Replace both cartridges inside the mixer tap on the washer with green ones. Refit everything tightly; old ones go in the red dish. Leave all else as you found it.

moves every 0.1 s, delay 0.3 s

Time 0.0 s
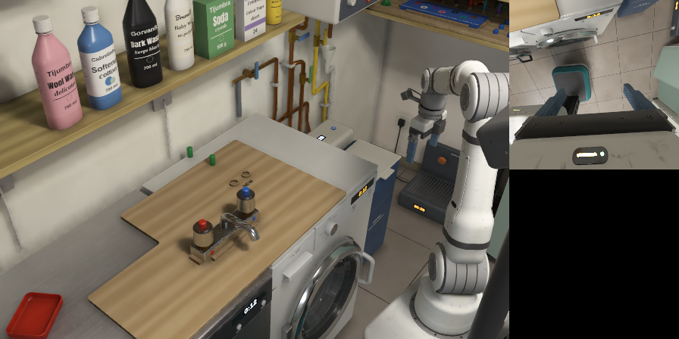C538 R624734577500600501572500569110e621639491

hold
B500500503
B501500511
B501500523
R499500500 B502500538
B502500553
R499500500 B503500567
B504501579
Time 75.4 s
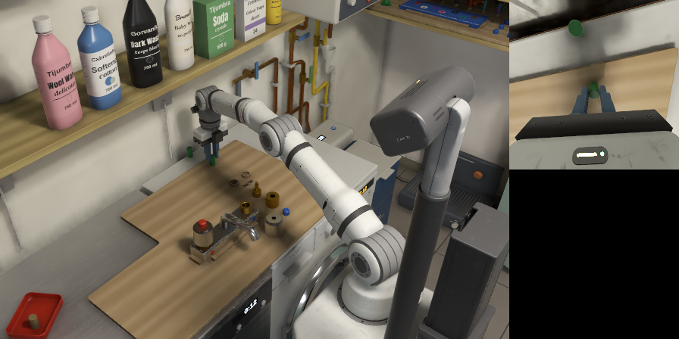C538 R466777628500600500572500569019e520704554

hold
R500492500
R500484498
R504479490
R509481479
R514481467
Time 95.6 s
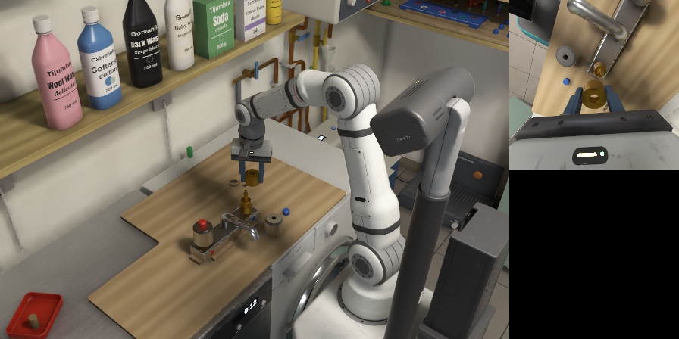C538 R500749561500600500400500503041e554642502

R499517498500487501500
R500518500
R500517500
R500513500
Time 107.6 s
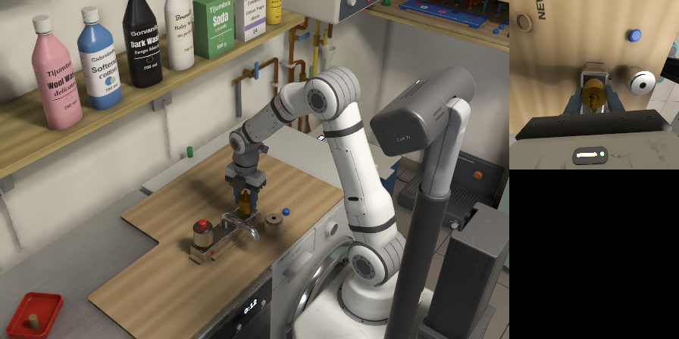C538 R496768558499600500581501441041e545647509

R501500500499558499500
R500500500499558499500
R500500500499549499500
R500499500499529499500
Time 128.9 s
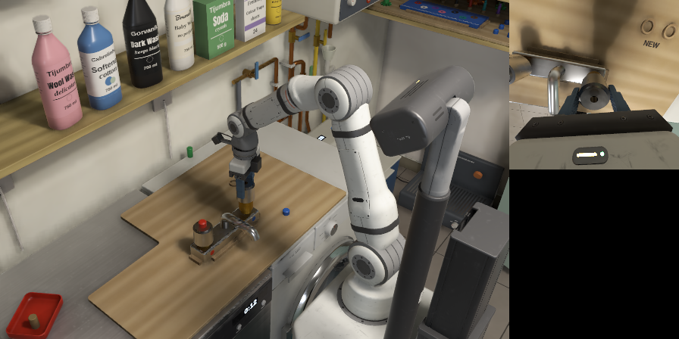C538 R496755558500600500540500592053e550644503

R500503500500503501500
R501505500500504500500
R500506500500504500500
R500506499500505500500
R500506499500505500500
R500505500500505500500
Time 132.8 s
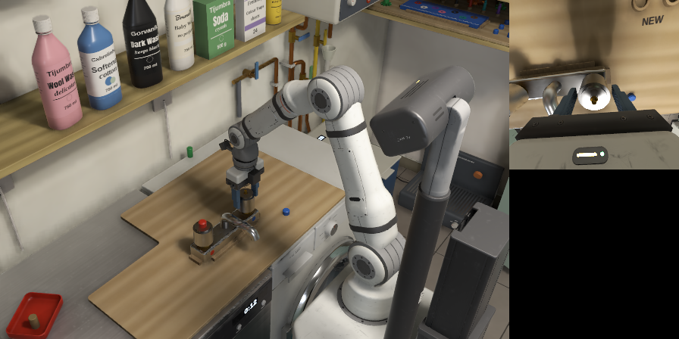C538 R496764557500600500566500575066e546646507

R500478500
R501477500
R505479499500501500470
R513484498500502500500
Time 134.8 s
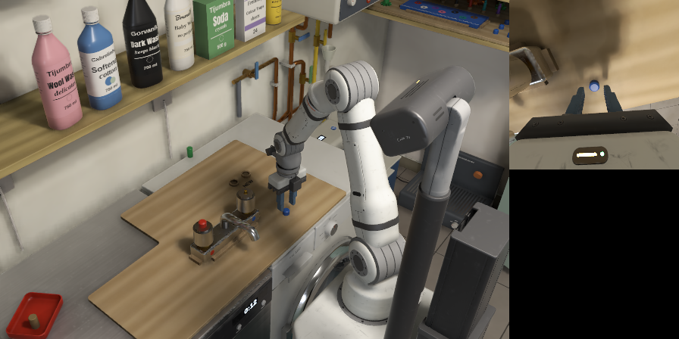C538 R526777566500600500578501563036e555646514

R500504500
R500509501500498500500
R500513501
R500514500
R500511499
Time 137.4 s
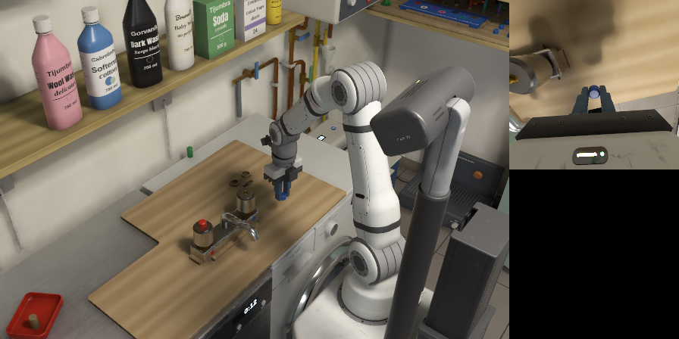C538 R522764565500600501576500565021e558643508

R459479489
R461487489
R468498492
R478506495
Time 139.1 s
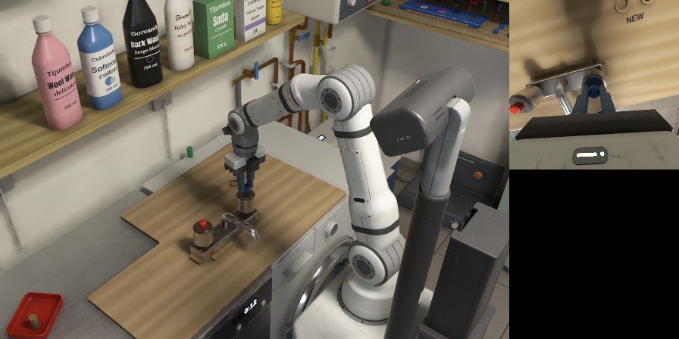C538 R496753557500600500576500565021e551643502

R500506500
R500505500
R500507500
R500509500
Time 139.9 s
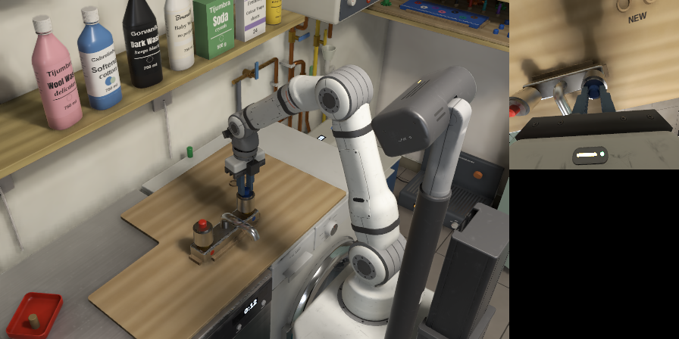C538 R496755558499600501576500565021e550644504

R501519499
R500500501500500500500
R500499500
hold
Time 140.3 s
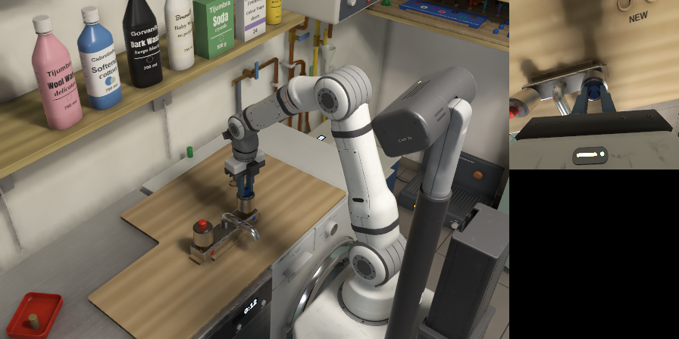C538 R496757558499600500576500565021e549644504

R500499500500500500500
hold
hold
R501500500500500500510
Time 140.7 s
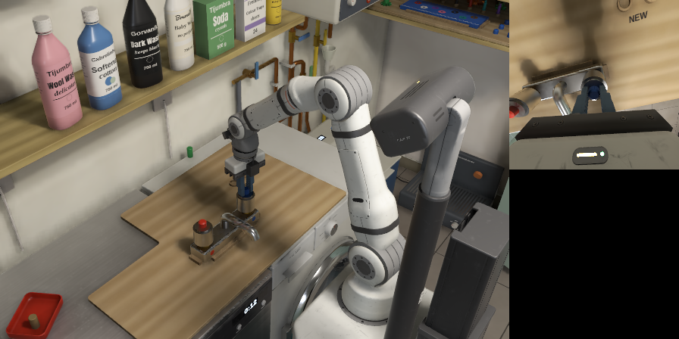C538 R496756558499600500576500565021e550644504

R501500499500500499507
hold
R500500500500500500500
R500499500
R500494500
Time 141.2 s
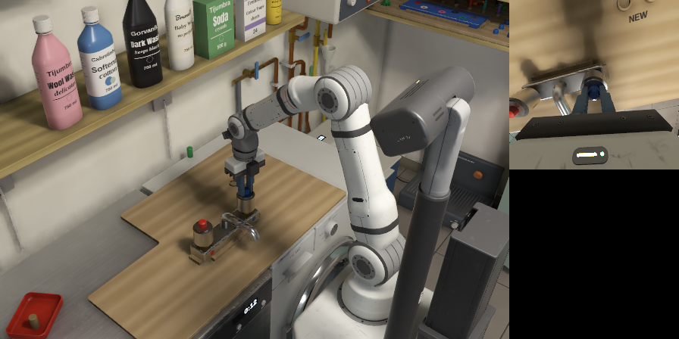C538 R496756558500600500576500565023e550644504

R500489500
R500486500
R501488500
R500493500
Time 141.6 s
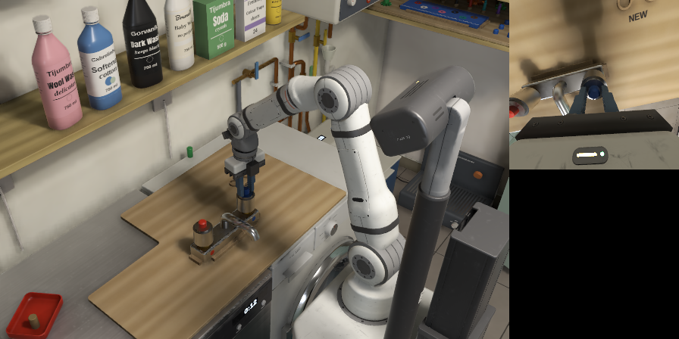C538 R496756557500600500576500565028e550644504

hold
R500500500
R500500500500500500472
hold
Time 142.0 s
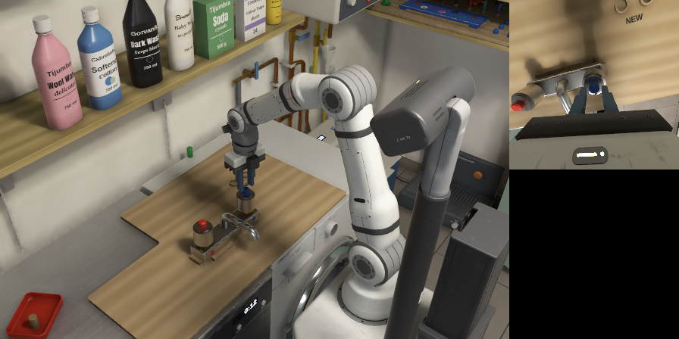C538 R496751557500600500576500565028e552643502

hold
hold
hold
hold
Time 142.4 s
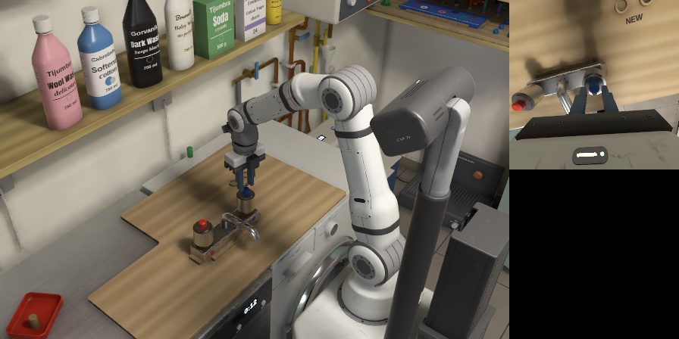C538 R496751558500600500576500565023e552643502

hold
hold
R500503500
R500505500
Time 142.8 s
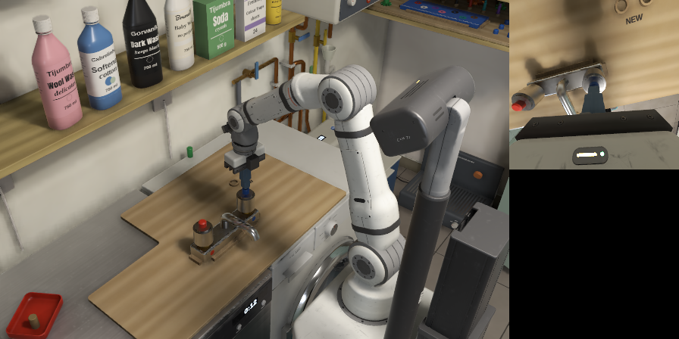C538 R496751558500600500576500565000e552643502

R500507500
R501507500
R501509500
R501512500
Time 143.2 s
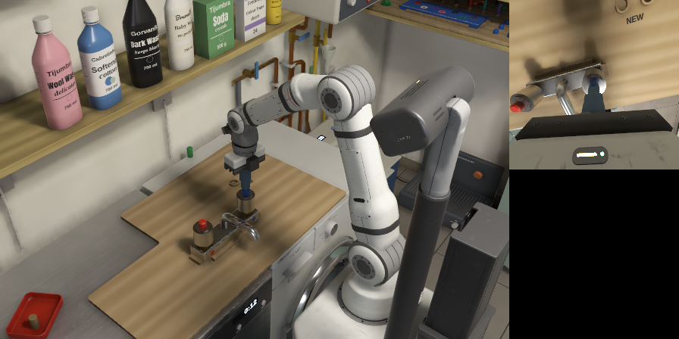C538 R496752558500600500576500565000e551643502

R501515500
R501517499
R501519500
R501521500
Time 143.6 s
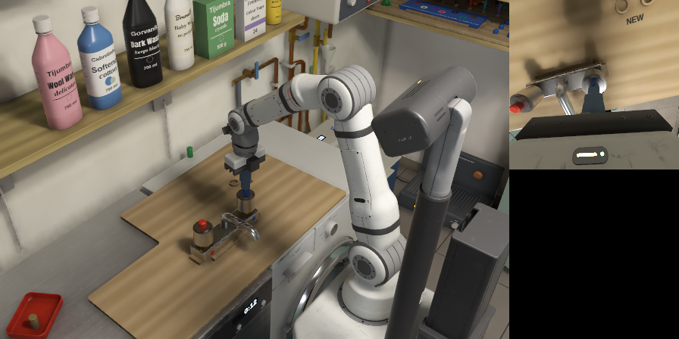C538 R496752558499600501576500565000e551643502

hold
hold
hold
R501514500
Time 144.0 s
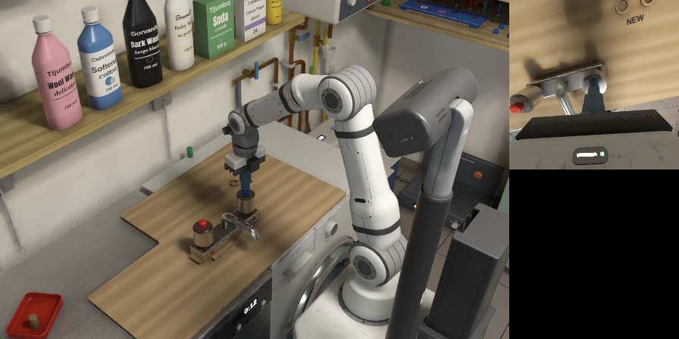C538 R496752558499600501576500565000e551643503

R501507500
R501500500
R501494500
R501493500
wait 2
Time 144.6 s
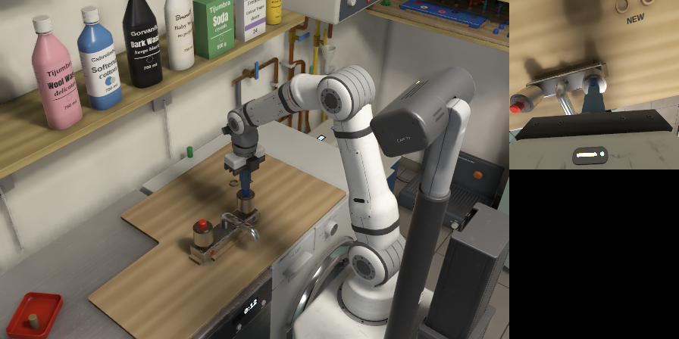C538 R496752558500600500576500565000e551643502

hold
R497493496500500500536
R493487491
R485485482
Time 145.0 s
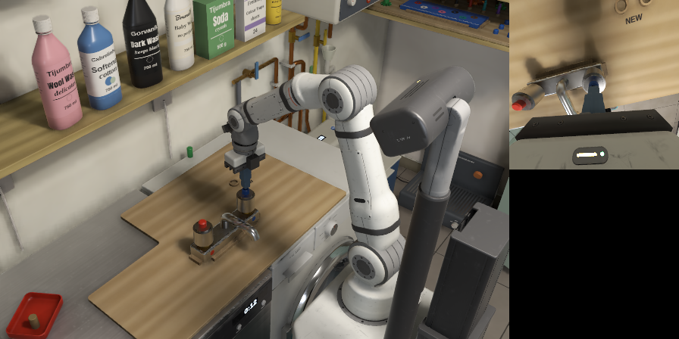C538 R496751558500600500576500565000e552643502

R478488473
R470493465
R467498461
R466503459
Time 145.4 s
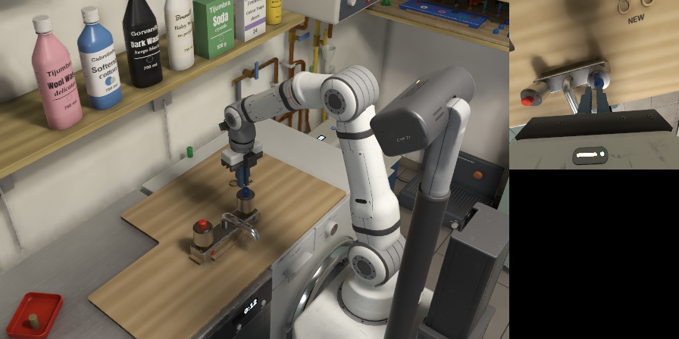C538 R493747554500600500576500565013e552642499

R467506460
R469508462
R472509467
R478509474
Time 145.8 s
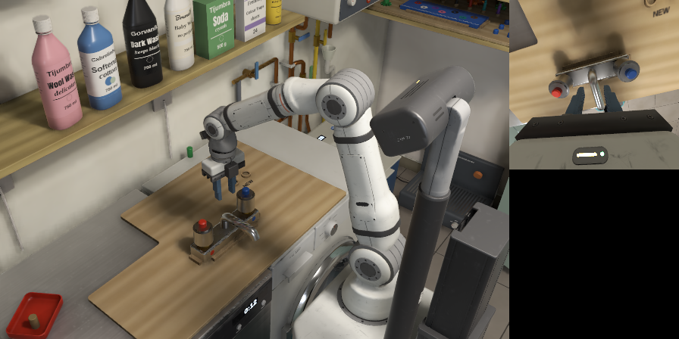C538 R481745539500600500576500565036e549642495

R485509482
R493506491
hold
hold
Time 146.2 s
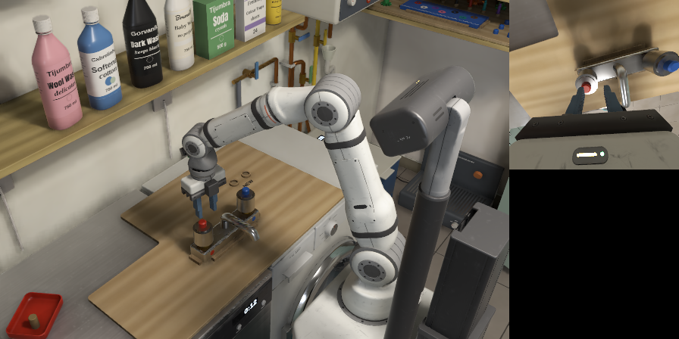C538 R469749525500600500576500565036e543643492

hold
R500500500
R500502500
R500506499500499500500
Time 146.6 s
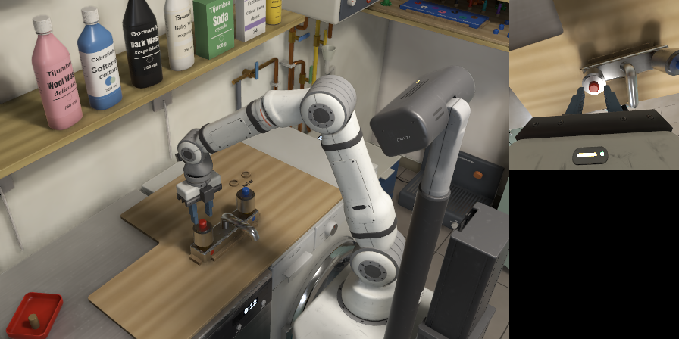C538 R467750523500600500576500565036e541644492

R500510499
R500512499500499500500
R500511500
R500508500
R500504500
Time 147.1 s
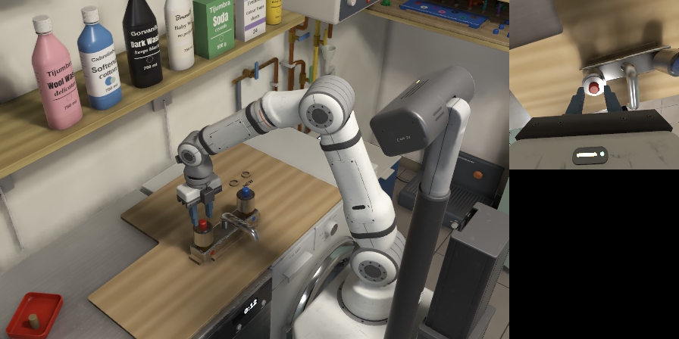C538 R467752522500600500575500566036e540644492

R500502500
hold
R500500500500500500464
hold
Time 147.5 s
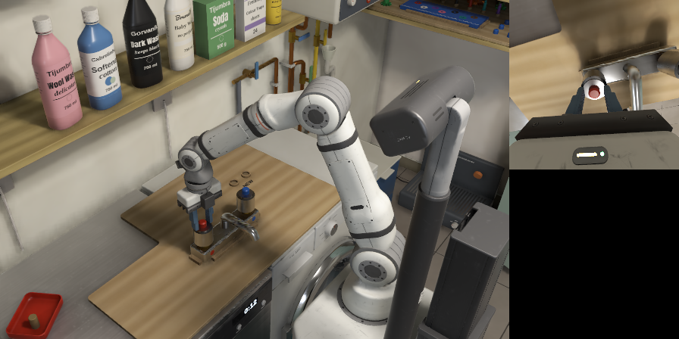C538 R467756522500600500575500566036e538645493

hold
hold
hold
hold
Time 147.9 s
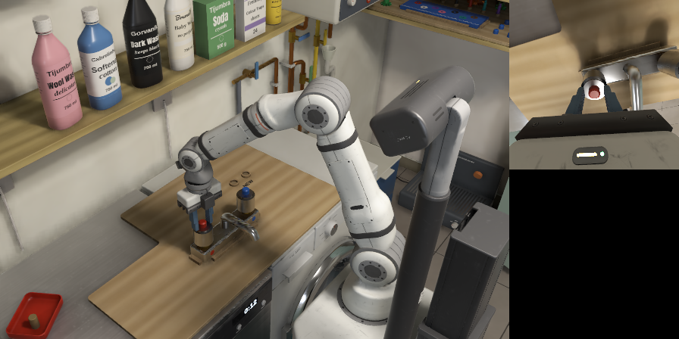C538 R467756522500600500575500566033e538645493

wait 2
R500499500
R500497500
R500495500
R500493500
R500495500
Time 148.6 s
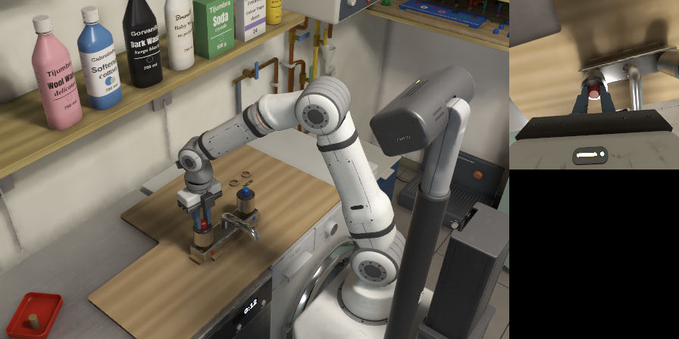C538 R467756522500600500575500566021e538645493

R499496500
R500496500
hold
hold
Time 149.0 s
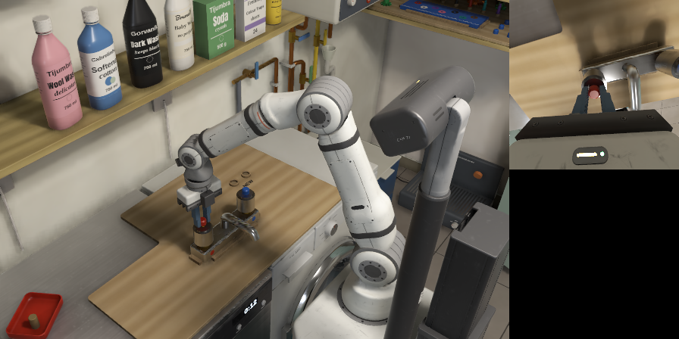C538 R467754522500600500575500566021e539645492

hold
R500497500
R501493498
R504491492
R508493482
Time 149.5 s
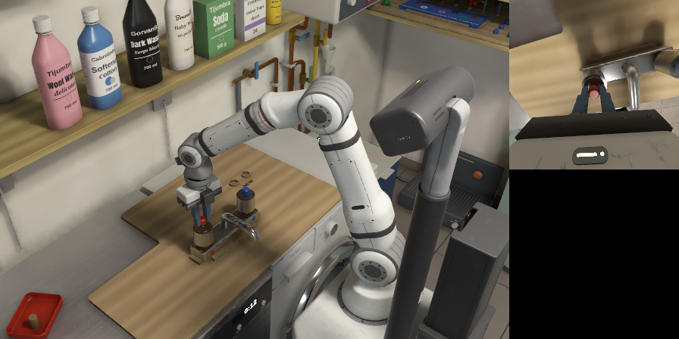C538 R467753522500600500575500566021e540645492

R510502470
R509511462
R505521459
R500527461
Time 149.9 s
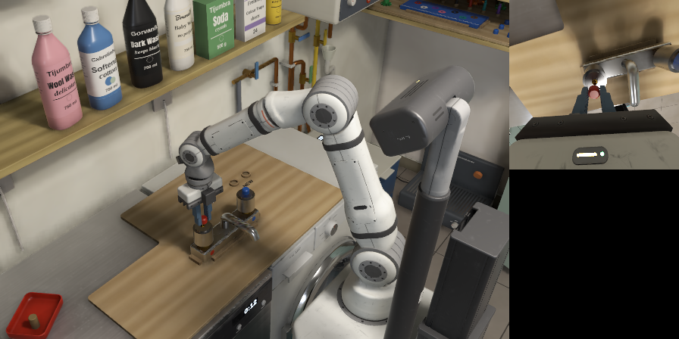C538 R469750519500600500575500566021e543643490

R496534465
R494537470500500500500
R494540477
R494539484
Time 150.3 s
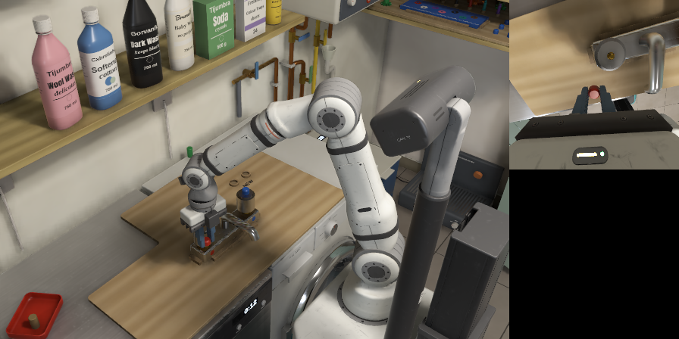C538 R471758504500600500575500566021e543643485

R496534491
R498527496
R500519499
R500513500
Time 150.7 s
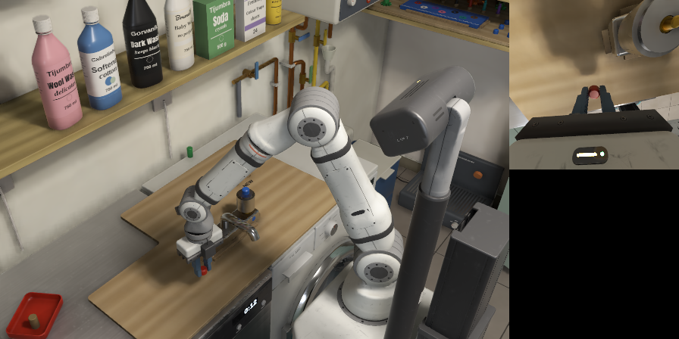C538 R469773494500600500575499566021e532647484

R500507500
R500504500500500500513
hold
R500501500
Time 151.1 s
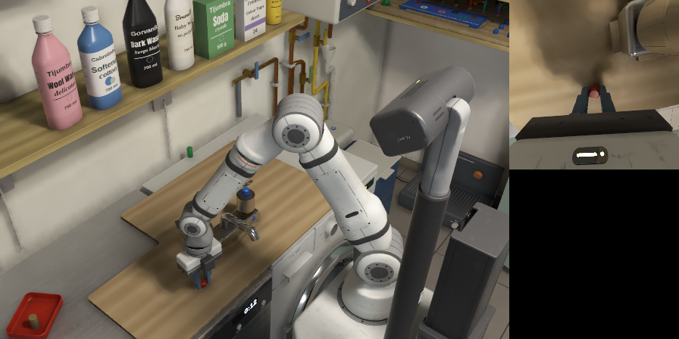C538 R468782493500600500575500566021e525651484

hold
hold
hold
R500496500
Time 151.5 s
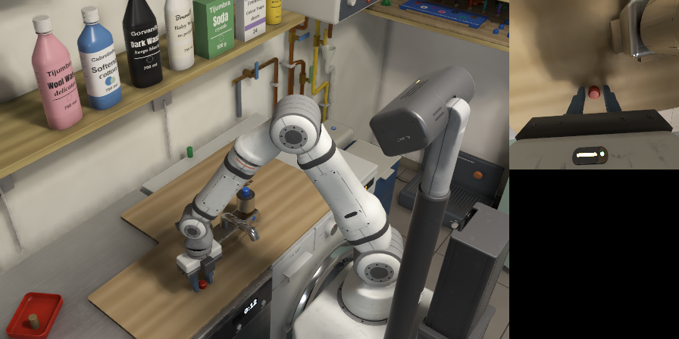C538 R468783493500600500575500566034e524651484

R500492500
R500488500
R500484500500498500535
R499477501500487500500
R499471502500474500500
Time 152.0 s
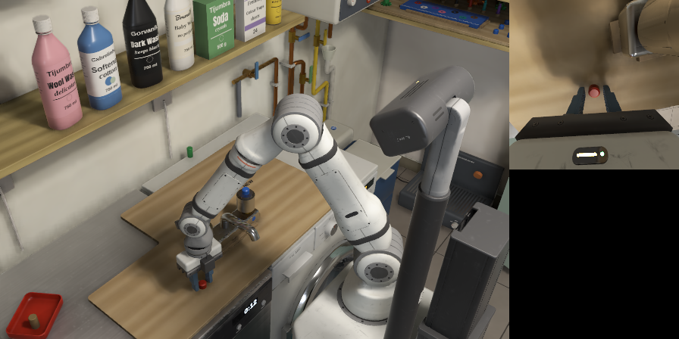C538 R468782493500600500575500566034e525651484

R497461507500467500500
R495455512500466500500
R492452520499466500500
R492456527499466499500
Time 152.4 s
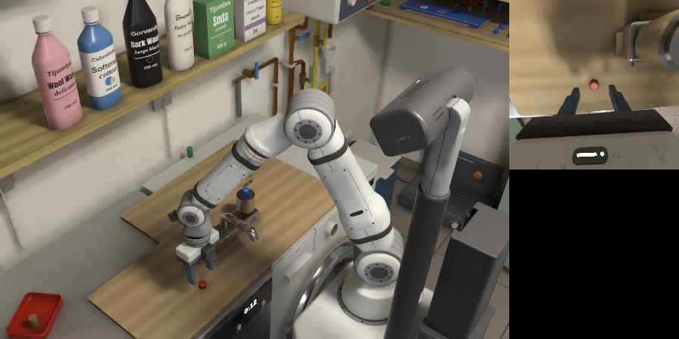C538 R468772493500600500558500582059e531647484

R493463536500466500500
R497472542500466500500
R503485545500466500500
R507499543500466500500
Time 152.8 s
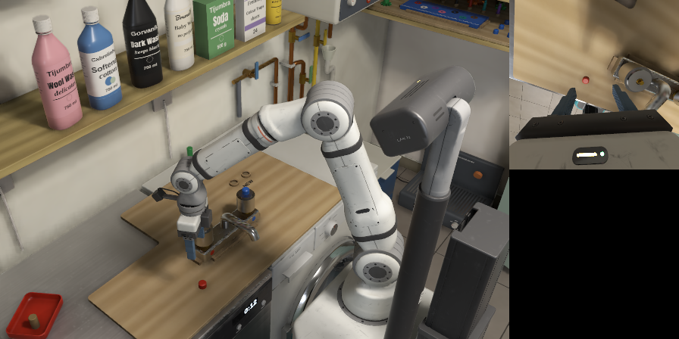C538 R465753502500600500514500599069e540643485

R508512532500466500500
R506519518500468500500
R504524507501479500500
R502526501501491500500
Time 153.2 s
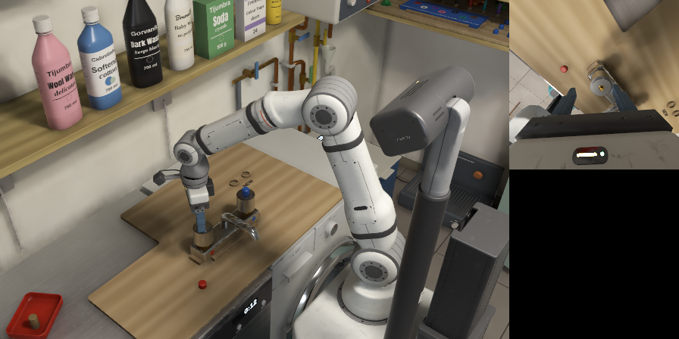C538 R466749519500600499467500594069e542643490

R501524500
R500520500
R500515500
R500510499500500500460
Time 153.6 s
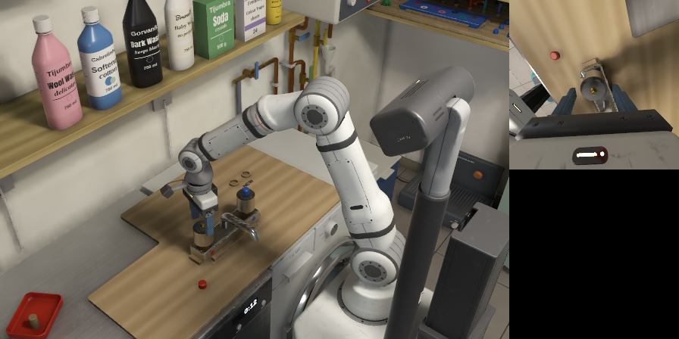C538 R467758522500600500444500583069e538645493

R500506499500500500460
R500502500500500500460
R500500500500501500460
R500499500500500500490
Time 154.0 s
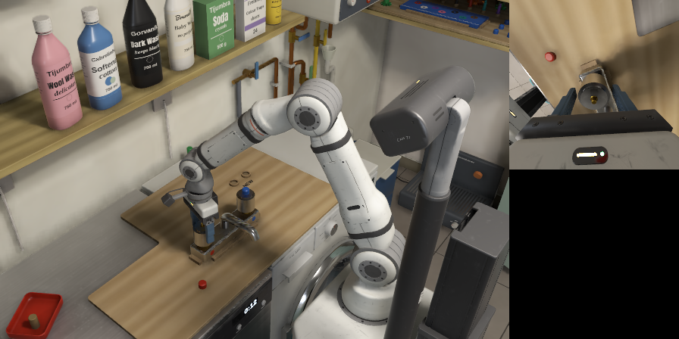C538 R467764522500600500444500583063e535647494

R500499500500500500490
R500499500500500500490
hold
hold
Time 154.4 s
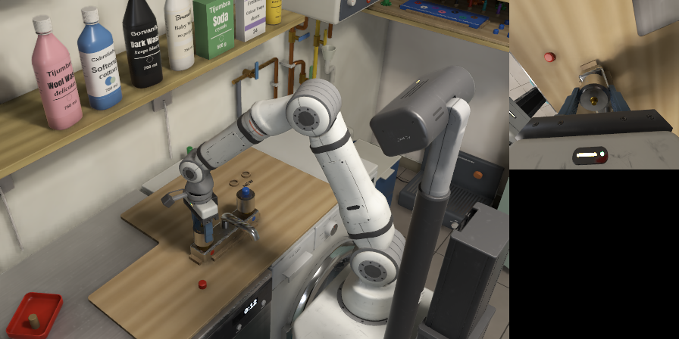C538 R467764522500600500445500583053e534647495

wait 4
R500498500
hold
hold
R500496500500514500500
R500494500500530500500
R500493500501545500500
R500492500501555500500
R500492500501560500500
R500492500500562500500
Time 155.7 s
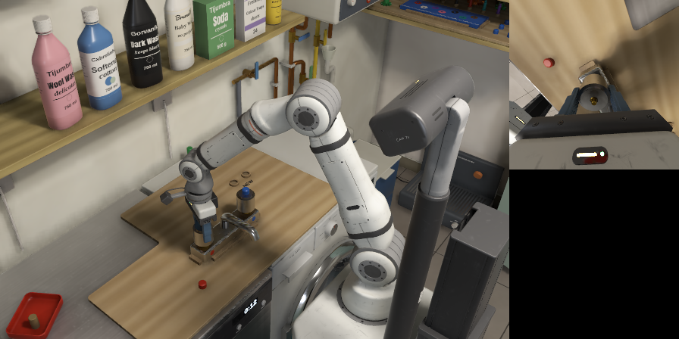C538 R467764522500600500461500592053e534647495

R501492500500562500500
R500489500501562500500
R500489499501561500500
R500491499501561500500
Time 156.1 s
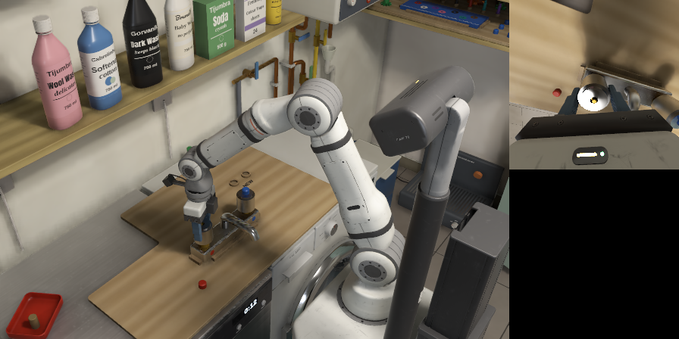C538 R467763522501600500539500592053e535647494

R500494499500561500500
R500495499500562500500
R500494499501562500500
R499493499501562500500
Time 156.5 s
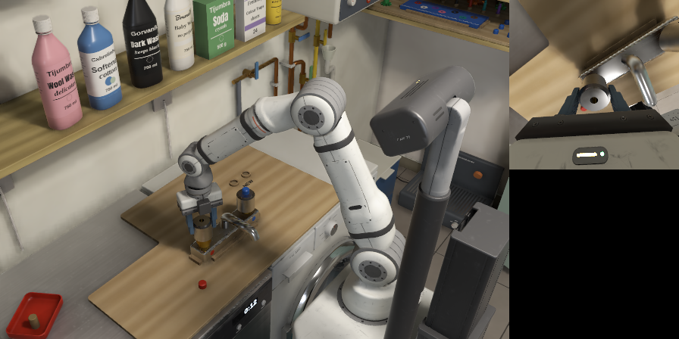C538 R467759523500600500595500531053e536646494

R499493499501562501500
R499493499501562501500
R500494499500562500500
R501496500500559500500
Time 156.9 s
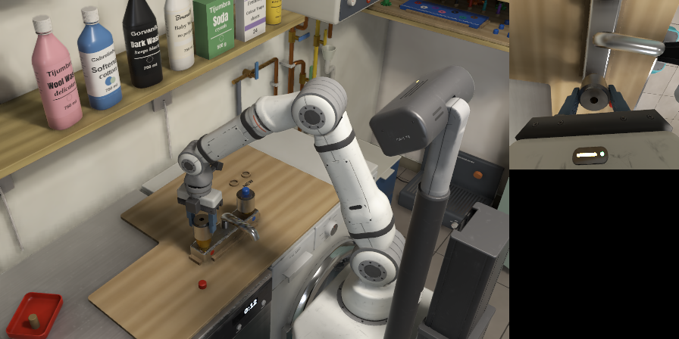C538 R467758523501600500585499448053e537646493

R501496500500549500500
R501497500500536500500
R500498500500520499500
hold
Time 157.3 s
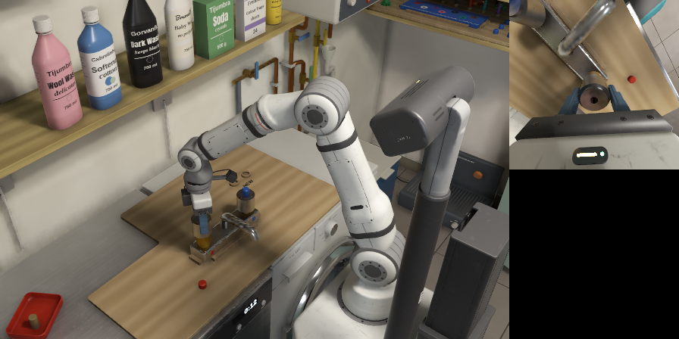C538 R467756522500600500517500401053e538645493

hold
hold
R500494499
R500488499
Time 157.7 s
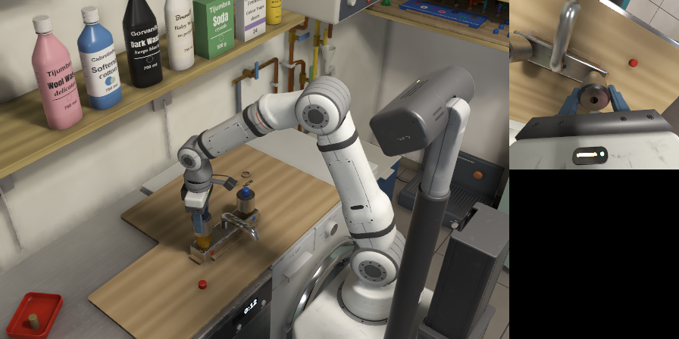C538 R467755522500600500483500401053e538645493

R500479500
R499476500
R492477500
R482484499500499500500
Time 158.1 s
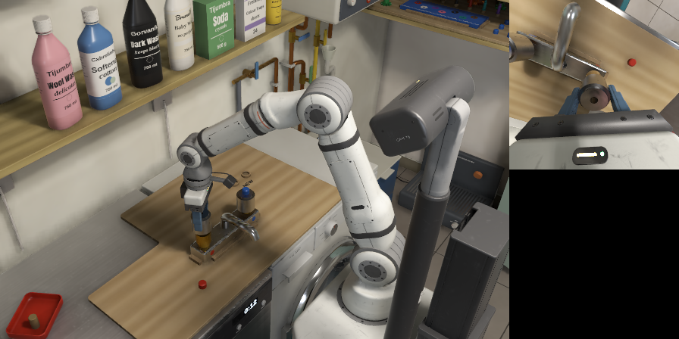C538 R467752522500600500483500401053e539645492

R469496498500498500500
R461508498500498500500
R459519498500498500500
R462528498500498501500
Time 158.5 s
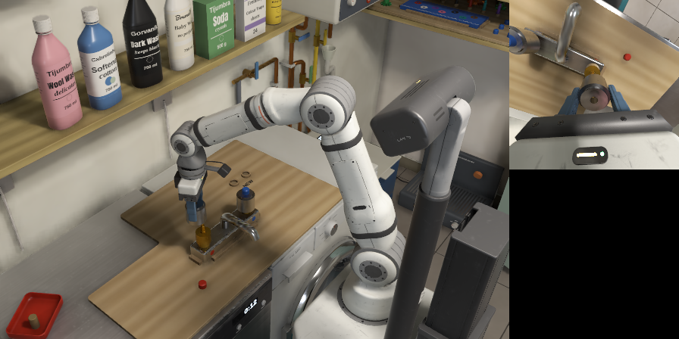C538 R463744522500600500484500401053e541644491

R469536498500498501500
R476540499500498501500
R483542499500498500500
R489541499500498500500
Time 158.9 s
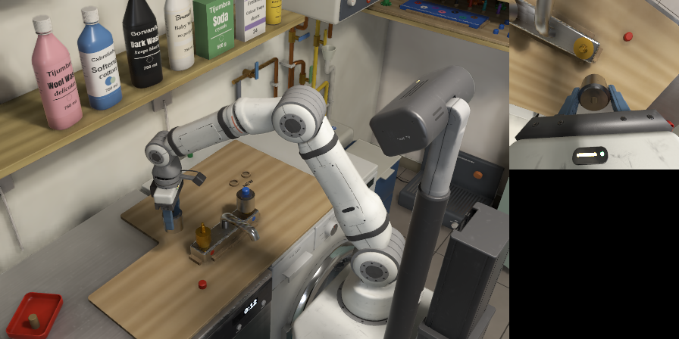C538 R447753521500600500487500401053e527651494

R495535499500498501500
R498527500500498501500
R500518500
R500513500
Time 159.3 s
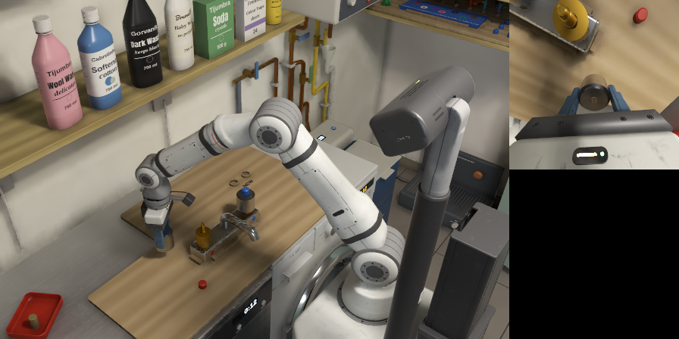C538 R440770521501600500490500401053e515660497

R500508500
R501504500500500500514
hold
hold
